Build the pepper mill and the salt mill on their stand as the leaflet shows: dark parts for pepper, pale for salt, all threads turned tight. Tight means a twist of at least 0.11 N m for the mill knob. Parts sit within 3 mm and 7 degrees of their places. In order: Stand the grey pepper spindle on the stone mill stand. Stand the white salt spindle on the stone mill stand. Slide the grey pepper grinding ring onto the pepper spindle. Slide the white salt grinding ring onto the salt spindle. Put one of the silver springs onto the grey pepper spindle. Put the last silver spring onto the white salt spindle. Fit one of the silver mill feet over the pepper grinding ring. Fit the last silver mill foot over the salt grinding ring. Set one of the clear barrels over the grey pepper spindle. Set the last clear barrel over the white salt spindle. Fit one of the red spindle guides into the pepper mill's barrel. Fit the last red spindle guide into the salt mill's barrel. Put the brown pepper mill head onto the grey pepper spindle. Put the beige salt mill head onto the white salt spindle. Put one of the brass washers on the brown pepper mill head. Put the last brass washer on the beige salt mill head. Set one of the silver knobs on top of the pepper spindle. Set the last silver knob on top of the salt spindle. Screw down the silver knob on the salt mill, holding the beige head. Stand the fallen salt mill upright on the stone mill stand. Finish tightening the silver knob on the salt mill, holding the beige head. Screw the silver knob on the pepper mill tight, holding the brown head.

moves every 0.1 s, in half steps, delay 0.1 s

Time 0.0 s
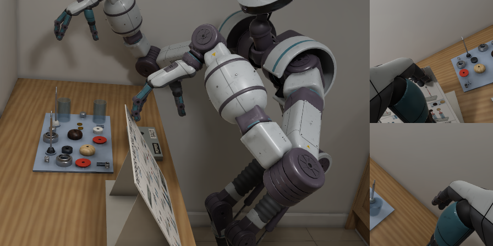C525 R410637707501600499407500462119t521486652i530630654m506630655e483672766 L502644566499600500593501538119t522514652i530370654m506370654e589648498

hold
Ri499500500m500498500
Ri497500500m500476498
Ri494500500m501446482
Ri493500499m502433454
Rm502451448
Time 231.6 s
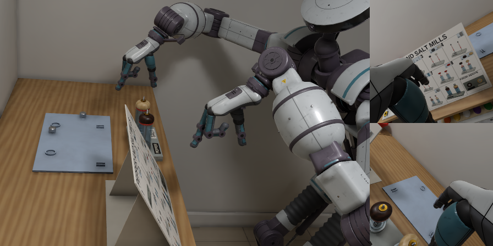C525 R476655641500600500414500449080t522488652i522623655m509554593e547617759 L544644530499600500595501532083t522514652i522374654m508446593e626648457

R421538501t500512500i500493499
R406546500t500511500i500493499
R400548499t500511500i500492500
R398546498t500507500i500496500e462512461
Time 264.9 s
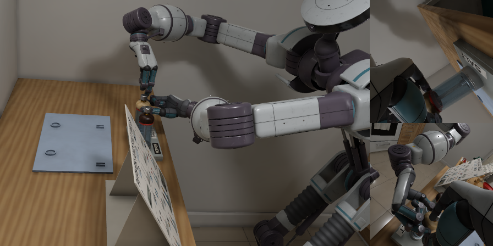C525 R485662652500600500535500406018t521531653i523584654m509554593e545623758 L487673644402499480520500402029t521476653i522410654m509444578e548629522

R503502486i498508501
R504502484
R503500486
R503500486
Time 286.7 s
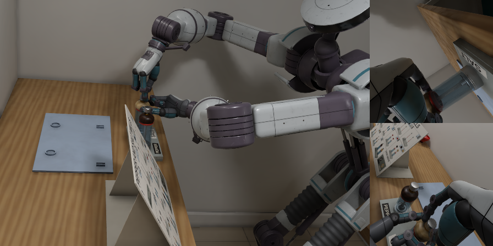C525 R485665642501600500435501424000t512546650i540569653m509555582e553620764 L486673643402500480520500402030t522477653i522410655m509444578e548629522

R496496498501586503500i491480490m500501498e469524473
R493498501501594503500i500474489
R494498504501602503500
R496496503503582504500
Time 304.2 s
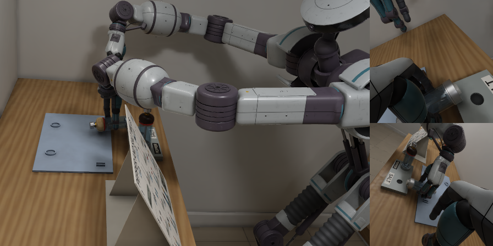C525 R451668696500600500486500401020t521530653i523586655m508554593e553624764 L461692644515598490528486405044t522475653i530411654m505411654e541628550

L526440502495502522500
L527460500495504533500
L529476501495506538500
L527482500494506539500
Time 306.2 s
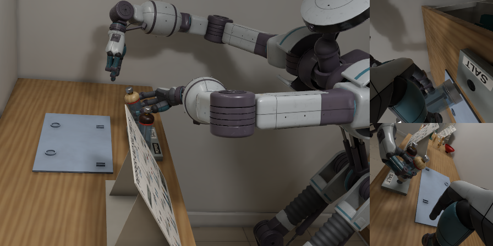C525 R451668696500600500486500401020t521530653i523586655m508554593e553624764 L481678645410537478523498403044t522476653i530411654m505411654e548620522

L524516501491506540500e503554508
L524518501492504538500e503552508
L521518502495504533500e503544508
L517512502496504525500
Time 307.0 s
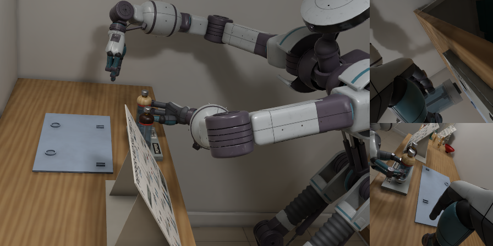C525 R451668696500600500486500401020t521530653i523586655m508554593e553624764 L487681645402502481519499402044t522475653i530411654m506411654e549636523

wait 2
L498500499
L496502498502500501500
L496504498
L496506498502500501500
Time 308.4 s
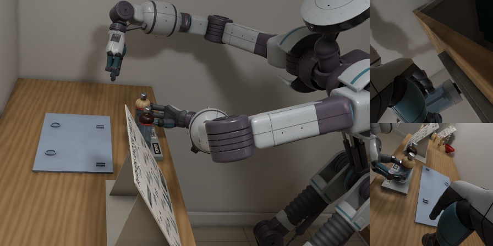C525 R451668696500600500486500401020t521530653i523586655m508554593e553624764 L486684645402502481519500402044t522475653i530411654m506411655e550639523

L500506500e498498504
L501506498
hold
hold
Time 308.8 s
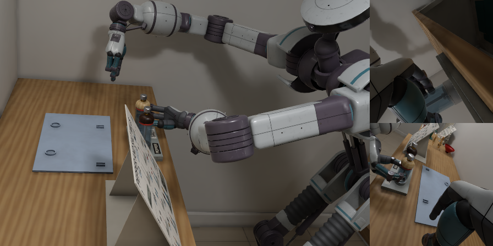C525 R451668696500600500486500401020t521530653i523586655m508554593e553624764 L486685645402502481519500402044t522475653i530411654m506411655e550639523

L500498500
hold
hold
hold
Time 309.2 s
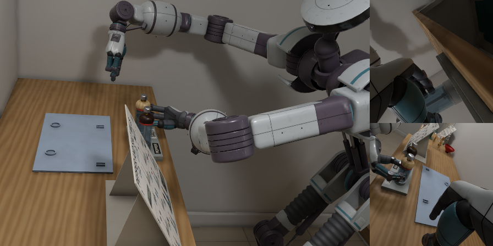C525 R451668696500600500486500401020t521530653i523586655m508554593e553624764 L486685645402502481519500402044t522475653i530411654m506411655e550639523

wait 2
L500500500t500489499i499507499m500505499
Lt499500500i500501500m500501500
Lt500501500i500499500m500499500
hold
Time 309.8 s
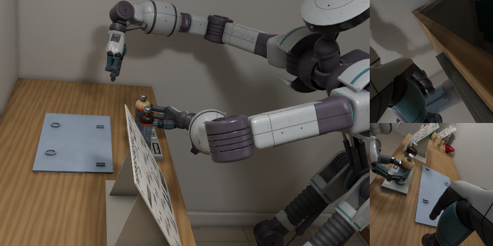C525 R451668696500600500486500401020t521530653i523586655m508554593e553624764 L486685645402502481519500402045t522477653i530411655m506411655e550639523

Lt500500499i500499500m500499500
Li500499500m500499500
Lt500504500i500495500m500494500
Lt500508500i500491500m500491500
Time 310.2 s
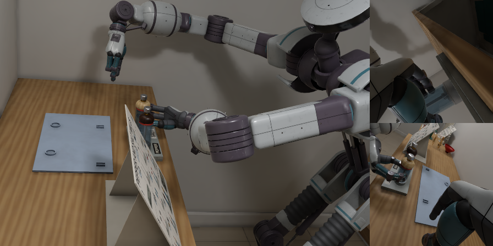C525 R451668696500600500486500401020t521530653i523586655m508554593e553624764 L486685645402502481519500402049t522478653i530409655m506409655e550639523

Lt500510501i500489500m500489500
Lt500510500i500489500m500489499
Lt500510500i500489500m500489499
Lt500510500i500489500m500489500
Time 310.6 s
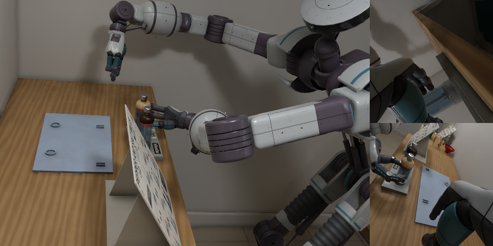C525 R451668696500600500486500401020t521530653i523586655m508554593e553624764 L486685645402502481519500402070t522488653i530398655m506397655e550639523

Lt500511500i500489500m500489500
Lt500509500i500491500m500492500
Lt500505500i500495500m500495500
hold
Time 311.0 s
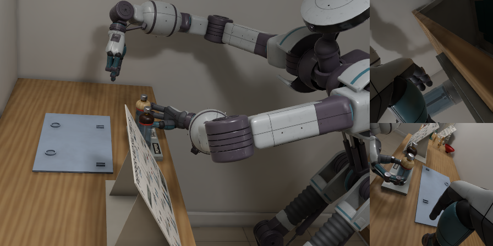C525 R451668696500600500486500401020t521530653i523586655m508554593e553624764 L486685645402502481519500402096t522500653i530384655m506384654e550639523

hold
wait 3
R507496490500498500500
R518488473500494500500
R533478452500490500500 L508500502
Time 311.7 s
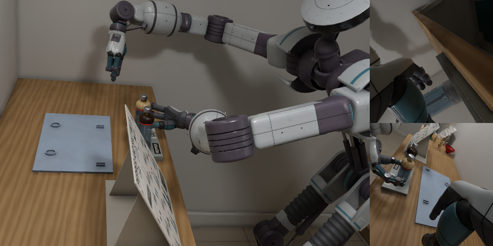C525 R452667695500600500487500401020t521530653i523586655m508554593e553624764 L486685645402502481519500402100t522502653i530382655m506382655e550639523

R546470431500484500500 L522500505
R555466418500480500500 L543496508
R557464414500476500500 L561490513e498508508
R558466415500474500500e479494485 L563476514e495496511
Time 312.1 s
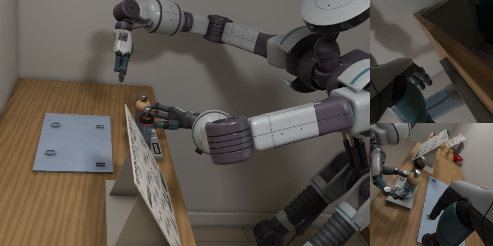C525 R461661681499600500499500400020t521530653i523586655m508554593e553624764 L492685646402502481519500402100t522502653i530382655m506382655e550640523

R558470413499472497500e474494480 L552454513499498502500e492482512
R557474410499472497500e470496476 L538442510498498504500e493476510
R556482407499472497500 L526444506e494474508
R553490408498474499500 L513460505e496480504
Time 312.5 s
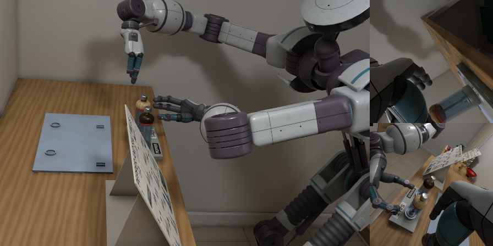C525 R473655664500600501518501402020t521530653i523586655m508554593e548623760 L502676648402501481519500402100t522502653i530382655m506382655e549638525

R553498408498476499500 L506480501
R545500420498482499500 L502496501
R536504437500488500500 L500500500501500503500
R522504462500494500500
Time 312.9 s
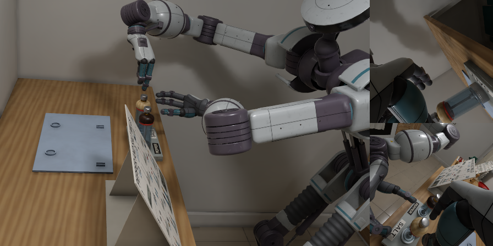C525 R483655646499600500532500405020t521530653i523586655m508554593e541624754 L503672648402500480520500402100t522502653i530382655m506382655e548635525

R511504483
R502500496498498499500
hold
hold
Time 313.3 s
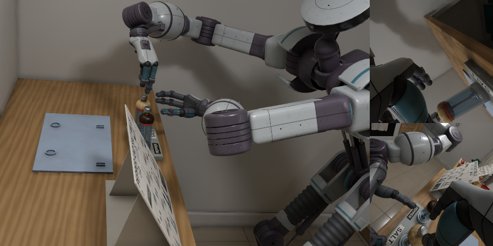C525 R485655643500600500535500406020t521530653i523586655m508554593e539625751 L503672648402499480520500402100t522502653i530382655m506382655e548636526

hold
Lt500501500i499498500m500507499
Lt500505500i496494500m500533490
Lt500509499i493491499m501557464
Lt500509499i493492498m502552446
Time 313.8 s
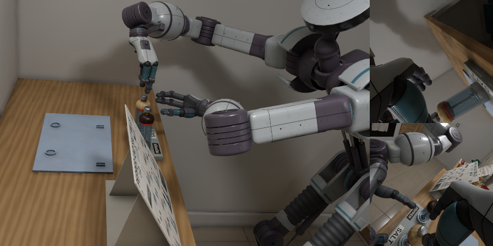C525 R485655643500600500535500406020t521530653i523586655m508554593e539625751 L503672648402499480520500402097t521504653i529379655m506394652e548636525

Lt500507499m502529452
Li498498499m501508474
Lm501501490
Lm500500497
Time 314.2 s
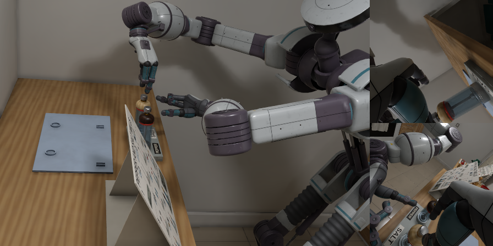C525 R485655643500600500535500406020t521530653i523586655m508554593e539625751 L503672648402500480520500402084t521513652i522373654m508445598e548636525

hold
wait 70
R500512500t500501500i500499500 Lt500491502i500503501
R500524500 Lt500488501i500507501
R500532500 Lt500486501i500510501
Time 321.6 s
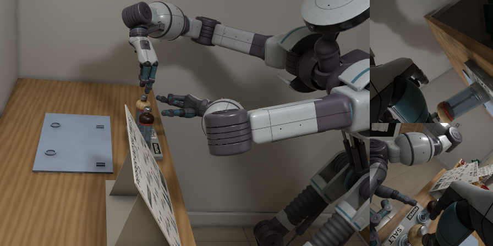C525 R485655643500600500535500406020t521530653i523586655m508554593e539625751 L503672648402500480520500402085t522514652i522372653m508445593e548636525

R497530501 L496502500t500488500i500510500
R500530500e504502504 L480502495t499489500i499509500
R500528500 L463504488t499489500i499510500
R500516500 L450504484t500489500i500510500e503484486
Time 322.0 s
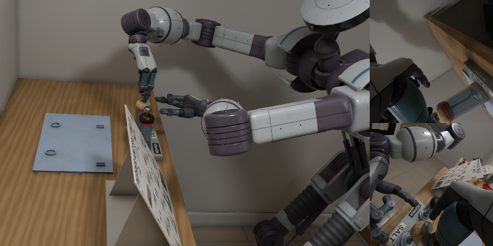C525 R485662643500600500535500406019t521531653i523585655m508554593e540627752 L502672648402500480520500402060t522496653i522386655m508445593e548636525

R500508500 L447504485499500497500t500495500i500511500
L450500488t500496500i500504500
L455500491t500497500i500505500
L465500494m500500499
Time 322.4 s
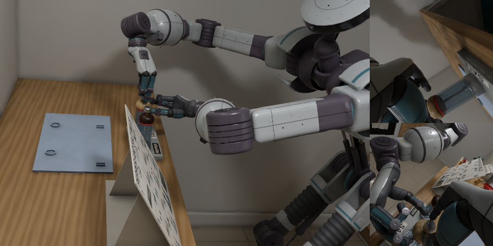C525 R485664643500600500535500406019t521531653i523585655m508554593e540627752 L492673645402500480520500402045t521487653i521398655m508445593e549633523

L472500493t501490499i501511499m500500497e501492498
L484500496t500499500i500501500m501500500
Lm500500501
hold
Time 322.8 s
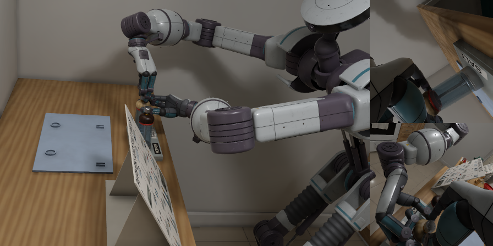C525 R485664643500600500535500406019t521531653i523585655m508554593e540627752 L486673644402500480520500402034t522480653i522405654m508445591e549632522

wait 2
Lt500498500i500502500
Lt500495500i500505500
Lt500491500i500509500
Lt500489500i501510500
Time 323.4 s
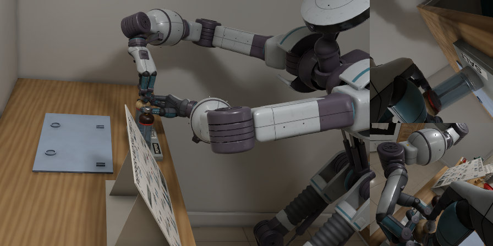C525 R485664643500600500535500406019t521531653i523585655m508554593e540627752 L486673644402500480520500402035t521480653i522404655m508445593e549632522

Lt500490500i501511500
Lt501497499i501506499
Lt501485497i502518496m500500497
Lt502472493i504529492m500501496
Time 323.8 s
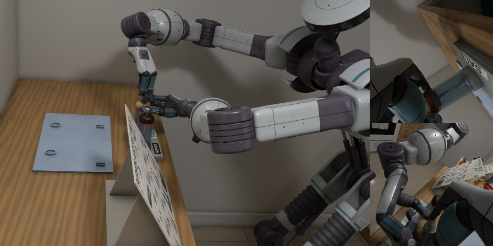C525 R485664643500600500535500406019t521531653i523585655m508554593e540627752 L486673644402500480520500402030t521477653i522409655m508445593e549632522

Lt503468492i505531491
Lt503466491i505532491m500500496
Lm500500496
Lm500500496
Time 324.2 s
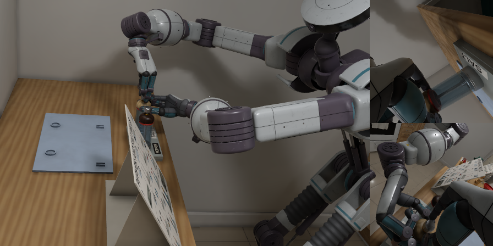C525 R485664643500600500535500406019t521531653i523585655m508554593e540627752 L486673644402500480520500402027t521475653i522410654m508446587e549632522

Lm500500496
hold
R502500501t500504500i500495500 Lm500500496
R504500502t500507500i500493500
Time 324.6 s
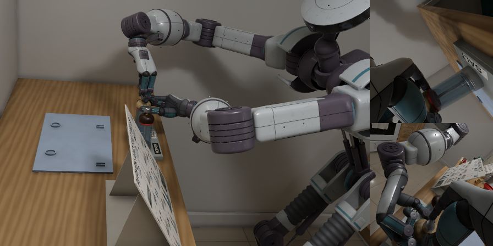C525 R485664643500600500535500406019t521531653i523585655m508554593e540627752 L486673644402500480520500402026t521475653i522410654m508446583e549632522

R504500502t500510500i501493500 Lm500499497
Rt500505500i501493500
Rt501504499i501492498
Rt502517494i503480493m500500497
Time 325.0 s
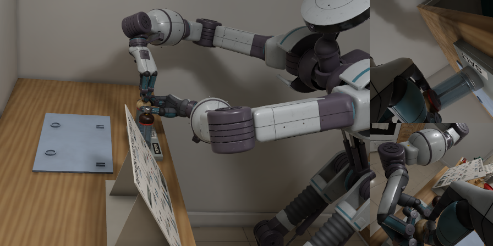C525 R485664643500600500535500406010t521536654i523579656m508554593e540627753 L486673644402500480520500402027t521475653i522410654m508445580e549632522

Rt503529489i505470487m500499496
Rt504533487i506468486
Rt504533487i506468486m500500496
Rm500500496
